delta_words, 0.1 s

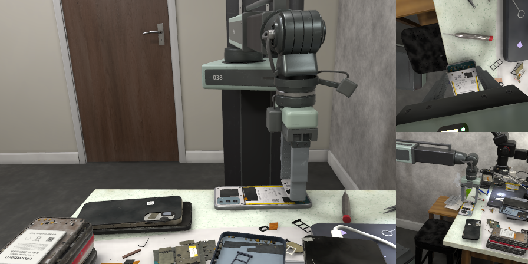R 155 272 550, 0 100 0, -5 0 -100, 70. Camera 303, -2 29 96, 100 5 0

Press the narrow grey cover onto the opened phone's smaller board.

R right 14 near 2 tipaway 0 close 7
